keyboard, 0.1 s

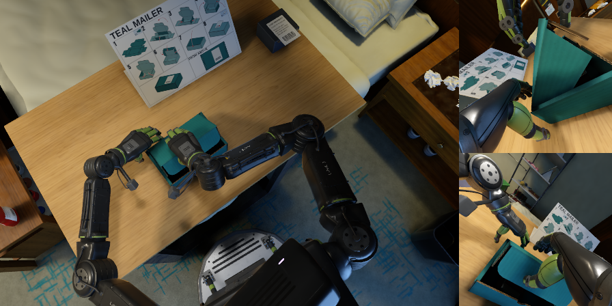R -150 972 314, -17 96 22, -60 -28 75, 63, tips 15 10 126, 21 86 127, 4 90 125, -12 94 122, -28 95 107. L -263 1079 360, 13 96 23, -64 26 -73, 84, tips 15 3 124, 20 -97 125, 4 -96 125, -13 -97 121, -28 -97 106. Base. Camera 1125, 0 95 30, 100 -1 0

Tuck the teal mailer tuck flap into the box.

R> a1 f6 w2 z16 thumb 0 -2 1
